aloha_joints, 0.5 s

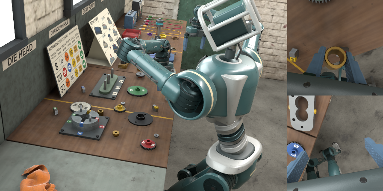R joints 139 67 -127 93 -72 98 -137, 430 -417 180, 0 0 -100, -36 -93 0, 110. L joints 106 2 -103 89 -62 83 -110, 358 -57 66, -21 5 -98, -20 -98 -1, 37. Torso joints 327. Base. Camera -447 1123 760, 54 -70 -47, -75 -65 9
[1.851, 0.041, -1.797, 1.560, -1.076, 1.451, -1.915, 0.33, 2.432, 1.166, -2.221, 1.621, -1.251, 1.717, -2.396, 1.00, 0.327, 0.000, 0.000, 0.000]

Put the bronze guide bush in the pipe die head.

[2.092, 0.163, -1.973, 2.188, -1.808, 1.158, -1.259, 0.00, 2.432, 1.166, -2.221, 1.621, -1.252, 1.717, -2.396, 1.00, 0.327, 0.000, 0.000, 0.000]
